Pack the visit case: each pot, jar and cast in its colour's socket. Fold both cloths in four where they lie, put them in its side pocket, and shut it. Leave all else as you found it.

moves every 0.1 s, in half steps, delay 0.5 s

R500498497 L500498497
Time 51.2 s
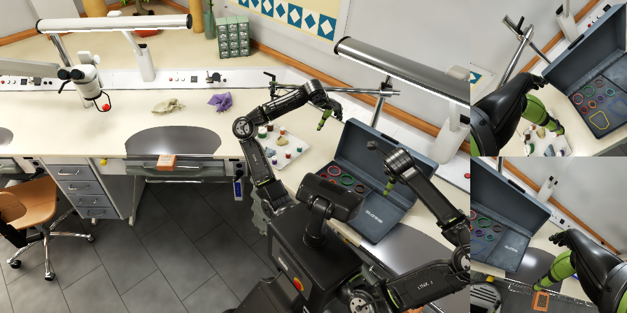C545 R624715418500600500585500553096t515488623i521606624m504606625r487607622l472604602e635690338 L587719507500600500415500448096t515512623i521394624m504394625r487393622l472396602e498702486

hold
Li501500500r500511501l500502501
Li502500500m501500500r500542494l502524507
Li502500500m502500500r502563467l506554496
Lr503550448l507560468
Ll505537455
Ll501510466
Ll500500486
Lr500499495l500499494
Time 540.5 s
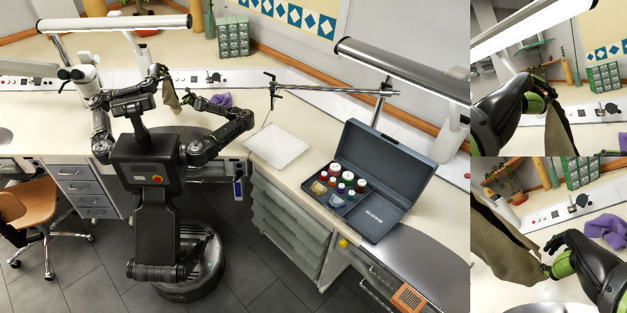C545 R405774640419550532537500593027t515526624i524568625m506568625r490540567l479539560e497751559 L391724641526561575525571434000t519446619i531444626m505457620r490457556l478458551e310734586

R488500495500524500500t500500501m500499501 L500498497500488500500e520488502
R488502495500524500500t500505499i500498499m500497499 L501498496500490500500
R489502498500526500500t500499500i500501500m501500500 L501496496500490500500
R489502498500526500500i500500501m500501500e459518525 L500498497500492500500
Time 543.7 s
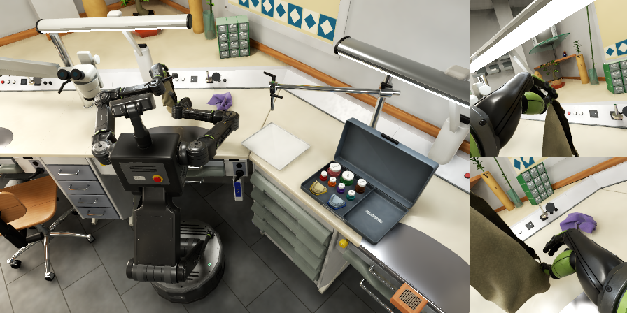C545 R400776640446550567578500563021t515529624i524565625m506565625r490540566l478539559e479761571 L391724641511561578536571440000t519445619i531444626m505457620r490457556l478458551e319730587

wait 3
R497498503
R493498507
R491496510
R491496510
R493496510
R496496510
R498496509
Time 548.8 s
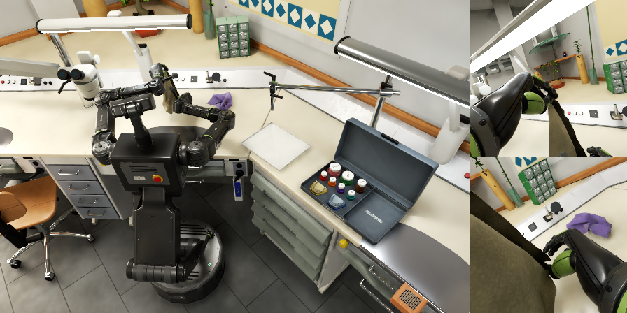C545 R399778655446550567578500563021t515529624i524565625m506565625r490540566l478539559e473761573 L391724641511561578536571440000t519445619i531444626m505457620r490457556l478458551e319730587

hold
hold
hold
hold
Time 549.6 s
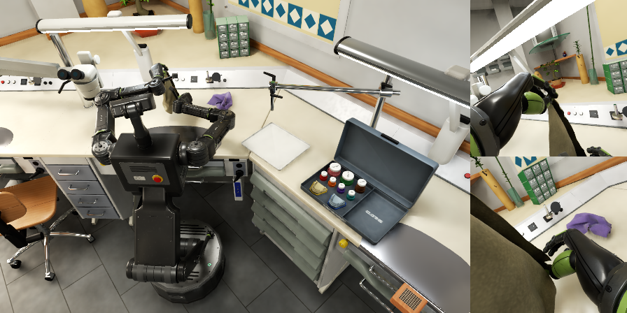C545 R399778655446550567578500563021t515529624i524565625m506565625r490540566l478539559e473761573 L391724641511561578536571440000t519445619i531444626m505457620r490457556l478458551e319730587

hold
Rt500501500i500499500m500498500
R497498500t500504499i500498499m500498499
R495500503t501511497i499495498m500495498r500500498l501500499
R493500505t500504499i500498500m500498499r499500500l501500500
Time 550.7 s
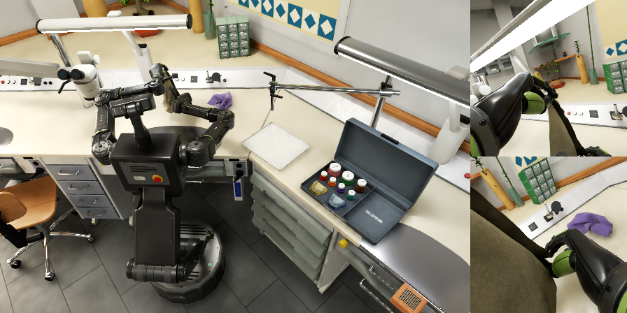C545 R398778656446550567578500563010t516536623i523562625m506561624r490540565l479539559e472761574 L391724641511561578536571440000t519445619i531444626m505457620r490457556l478458551e319730587

Rr500500497
Rr500500497l501501498
Rt503519490i498487495m500492496r500500497l500500498
Ri498486495l500500498
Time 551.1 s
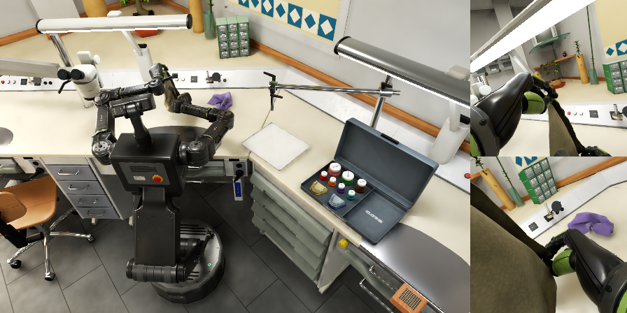C545 R398778656446550567578500563001t516541621i523557624m506557624r490540565l478539559e472761574 L391724641511561578536571440000t519445619i531444626m505457620r490457556l478458551e319730587

Rt504520489m500491496r500501497l500500498
Ri498485494r500501497l500501498
Rt504520489m500490495l500501498
Ri497485493r500501498l500501498
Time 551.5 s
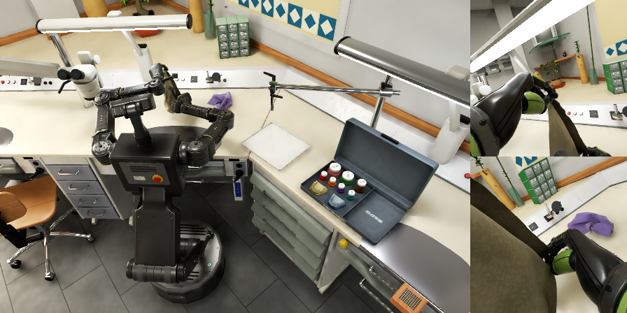C545 R398778656446550567578500563000t516549619i522556624m505551621r490540561l479540555e472761574 L391724641511561578536571440000t519445619i531444626m505457620r490457556l478458551e319730587

hold
Rt503519489i497484493m501494497r499501499
Rr499502499
hold
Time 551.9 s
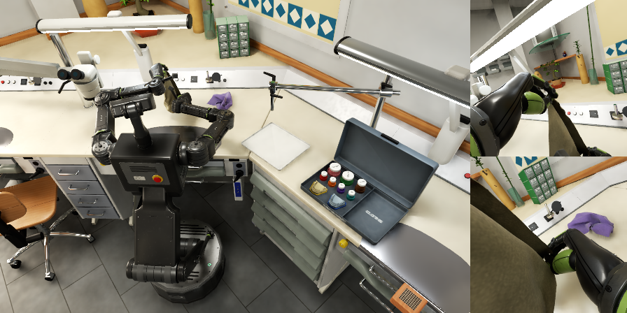C545 R398778656446550567578500563000t516550619i523555624m505549621r490541557l478541553e472761574 L391724641511561578536571440000t519445619i531444626m505457620r490457556l478458551e319730587

Rt503520489m499493496r500501500
hold
Rm498492496
Rt502520488i495483493
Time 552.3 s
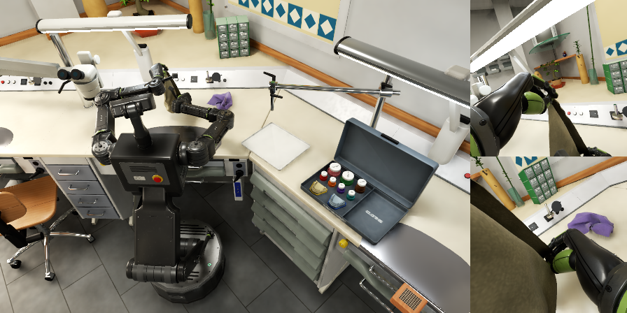C545 R398778656446550567578500563000t516551619i524555624m505547620r490542556l478542551e472761574 L391724641511561578536571440000t519445619i531444626m505457620r490457556l478458551e319730587

Rt502521488
hold
Ri494483492m498492495
Rt501522487
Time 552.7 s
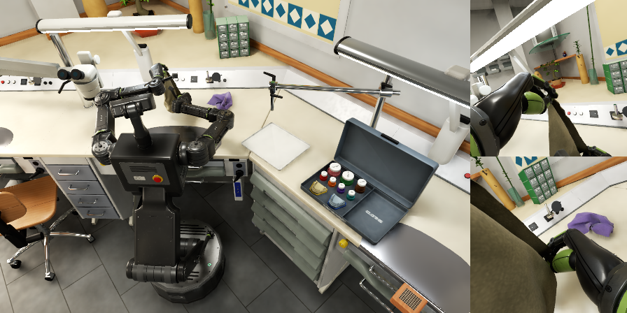C545 R398778656446550567578500563000t518551620i526555625m507547621r490543556l478542551e472761574 L391724641511561578536571440000t519445619i531444626m505457620r490457556l478458551e319730587

Ri493484493m499492496
Rt503516490i493489495
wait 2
Ri494489495
hold
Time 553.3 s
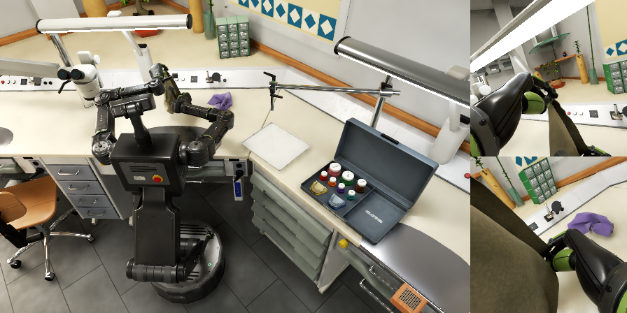C545 R398778656446550567578500563000t516557617i527549623m505542618r490543556l478542551e472761574 L391724641511561578536571440000t519445619i531444626m505457620r490457556l478458551e319730587

Rt505513492i496487494
hold
hold
Ri494491496
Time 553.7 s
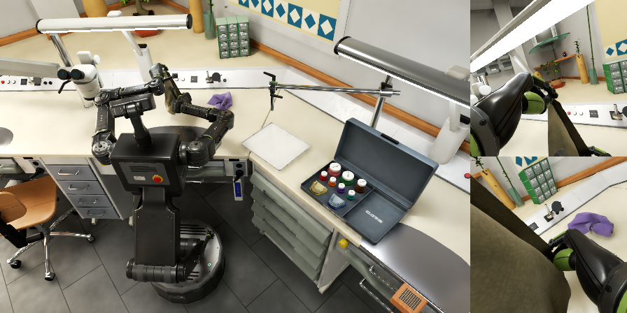C545 R398778656446550568578500563000t514559617i525549623m505541618r490543556l478542551e472761574 L391725641511561578536571440000t519445619i531444626m505457620r490457556l478458551e319730587

hold
hold
Ri496488494
hold
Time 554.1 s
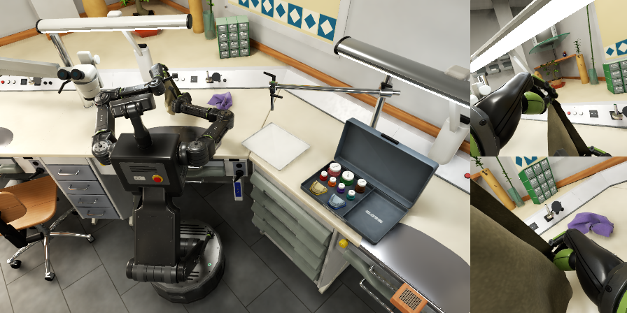C545 R398778656446550568578500563000t515560616i526547623m505541619r490543556l478542551e472761574 L391725641511561578536571440000t519445619i531444626m505457620r490457556l478458551e319730587

hold
Ri494491496
hold
Ri495490495
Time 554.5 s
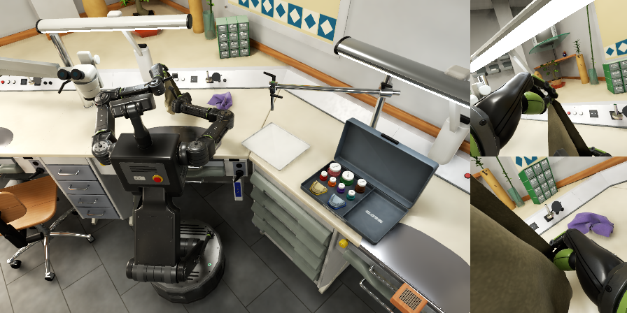C545 R398778656446550568578500563000t514560616i524549624m505541618r490543556l478542551e472761574 L391725641511561578536571440000t519446619i531444626m505457620r490457556l478458551e319730587

Ri496488494
hold
hold
Rt506512493i499486494
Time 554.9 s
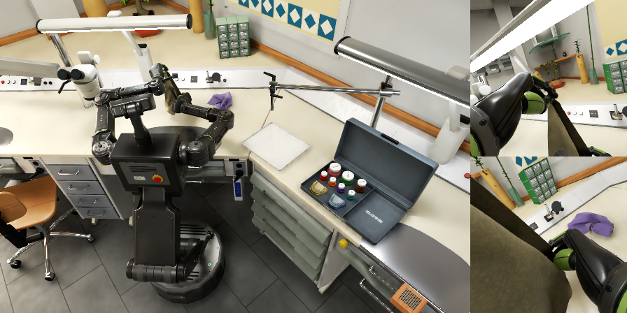C545 R398778656446550568578500563000t514561616i524548623m505541618r490543556l478542551e472761574 L391725641511561578536571440000t519446619i531444626m505457620r490457556l478458551e319730587

hold
Ri500486493
hold
hold
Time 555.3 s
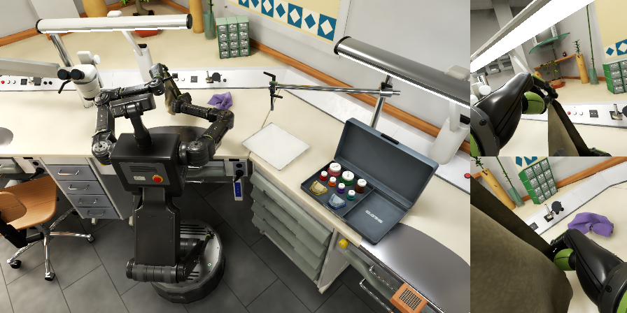C545 R398778656446550568578500563000t512560616i520550624m505540618r490543556l478542551e472761574 L391725641511561578536571440000t519446619i531444626m505457620r490457556l478458551e319730587

hold
hold
hold
hold
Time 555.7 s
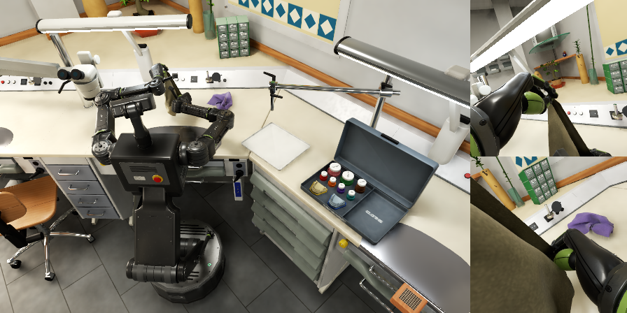C545 R398778656446550568578500563000t512560616i520550624m505540617r490543556l478542551e472761574 L391725641511561578536571440000t519446619i531444626m505457620r490457556l478458551e319730587

hold
hold
hold
hold
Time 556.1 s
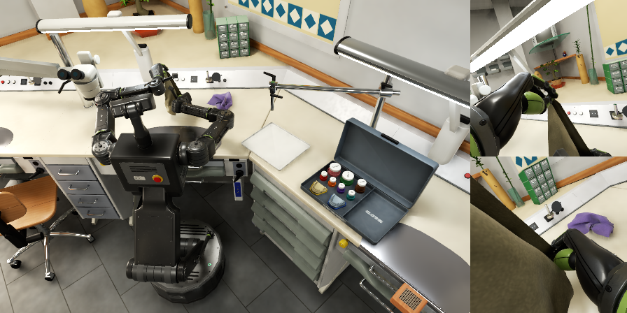C545 R398778656446550568578500563000t512561616i520550624m505540617r490543556l478542551e472761574 L391725641511561578536571440000t519446619i531444626m505457620r490457556l478458551e319730587

hold
hold
hold
hold
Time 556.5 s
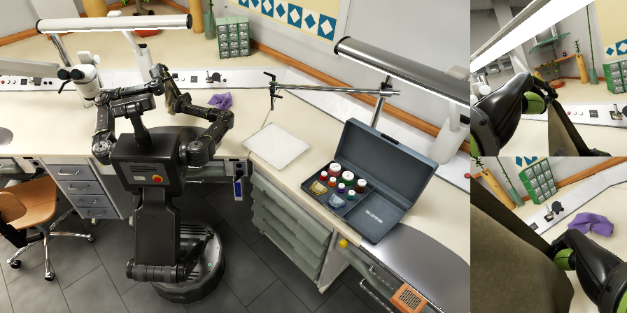C545 R398778656446550568578500563000t512561616i520550624m505540617r490543556l478542551e472761574 L391725641511561578536571440000t519446619i531444626m505457620r490457556l478458551e319730587

hold
hold
hold
hold
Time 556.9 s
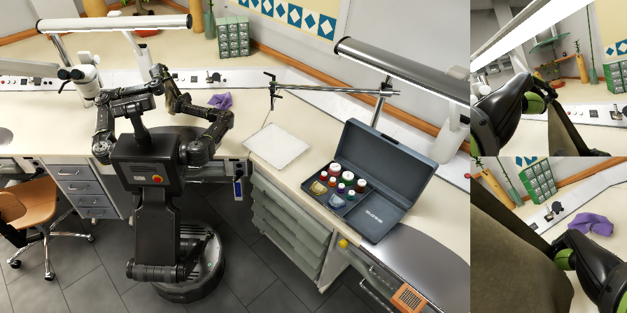C545 R398778656446550568578500563000t512561616i520550624m505540617r490543556l478542551e472761574 L391725641511561578536571440000t519446619i531444626m505457620r490457556l478458551e319730587

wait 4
R506496500498496496500 L494494500499504499500
R514490502497492492500 L486490506496508499500
R526482504495486488500 L478488515491512498500
R533476505493480483500 L473488521490516496500
R536470505492478482500 L469488523490518496500
R534468504492480482500 L467490525490518496500
R534466504492480482500e528456487 L469492526489518498500
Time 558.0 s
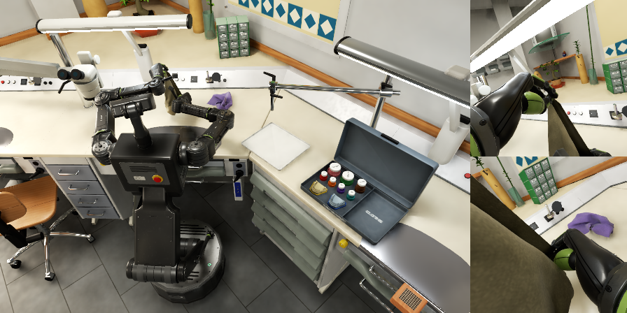C545 R398777656445551566577499564000t512561616i520550624m505540617r490543556l478542551e473760574 L390724641513562578535570438000t519446619i531444626m505457620r490457556l478458551e317731587

R534464504493478481500 L470494527489518498500
R531462504493478481500 L472496526490518496500
R527464506493480481500 L473500527490516496500
R523468513498482482500 L472506531491514498500e472510489
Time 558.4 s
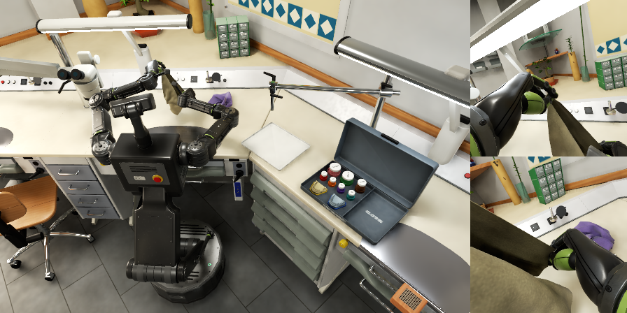C545 R405773657444561556567494574000t512561616i520550624m505540617r490543556l478542551e481753571 L385723646523567570529564429000t519446619i531444626m505457620r490457556l478458551e308733584

R520472520503484481500 L471516536493514499500
R518476524506486481500 L470524537493512502500
R518474524507488480500 L470526540493512502500
R516472525506488478500 L471528541493512502500
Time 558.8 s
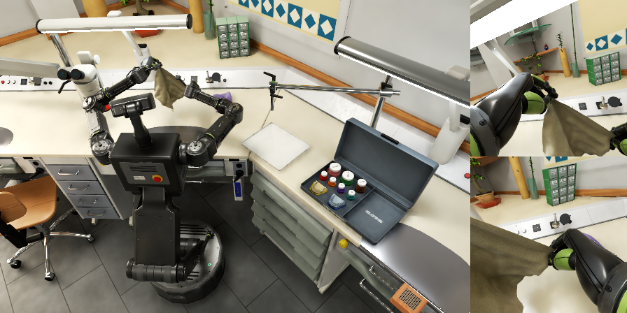C545 R412766658446572543553490584000t512561616i520550624m505540617r490543556l478542551e485744568 L379722652533572561520558421000t519446619i531444626m505457620r490457556l478458551e301735582

R514466523506486478500 L473530540492512500500
R513466522506486481500m500498500 L475532540492512500500
R511464523506488481500 L478534539494510500500
R508464524507488480500 L481536539493510502500
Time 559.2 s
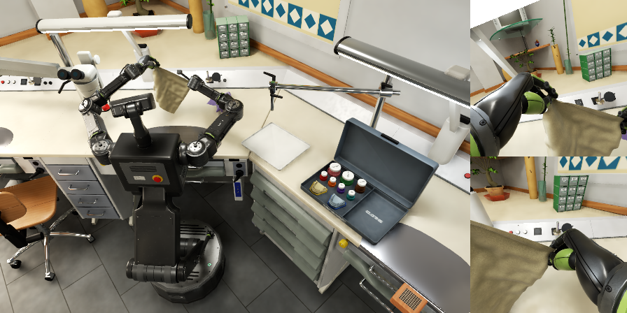C545 R416761662451578539541481589000t511561616i520550624m505540617r490543556l478542551e484740568 L374727660538576553512553416000t519446619i531445626m505457620r490457556l478458551e297738581

R506464524507486480500m500497499e475476507 L482536541493512502500
R503466524507486480500 L485536540493512502500e518504510
R503466524508488483500 L488534538493510502500
R502474518506492487500 L492524527496508502500
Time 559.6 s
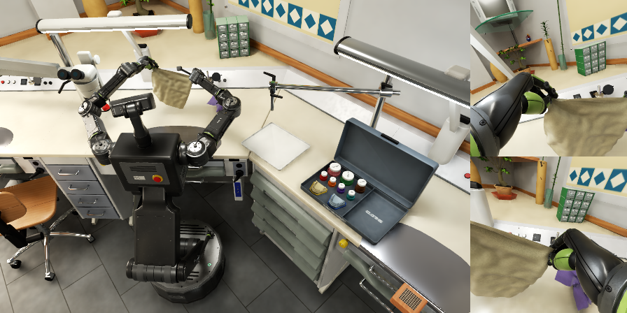C545 R419754668460584537528473592000t512561616i520551624m505540618r490543556l478542551e481736570 L369733668542579544504547412000t519446619i531445626m505457620r490457556l478458551e296741581

R503484508504494490500 L494520516496504502500
R504488501 L495508506
R504492498 L497504500499500501500
hold
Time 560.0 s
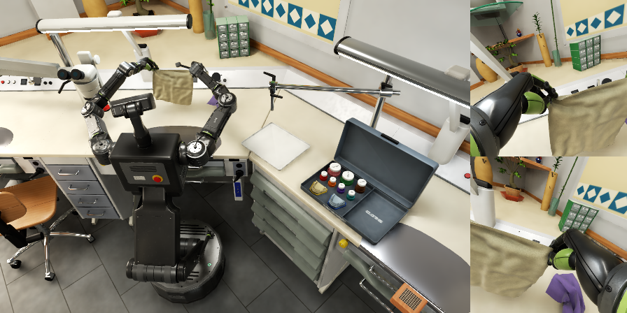C545 R419748674469587537513465593000t513562616i520551624m505540618r490543556l478542551e475731572 L366741677545581536495543410000t518446619i531444626m505457620r490457556l478458551e299743583

hold
hold
hold
hold
